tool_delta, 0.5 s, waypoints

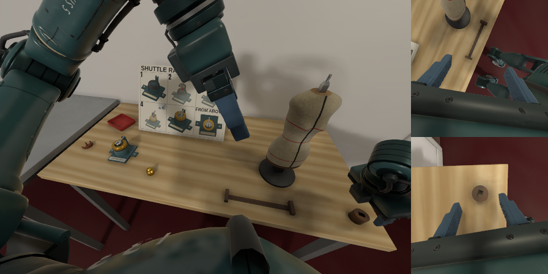R 426 402 165, 42 91 -1, 0 -1 -100, 65. L 45 131 203, 44 90 0, 0 0 -100, 92. Base. Head 11 43. Camera 485, 0 68 73, 100 0 0

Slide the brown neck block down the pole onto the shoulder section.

R492500569501500500500 L500500500 B500500500
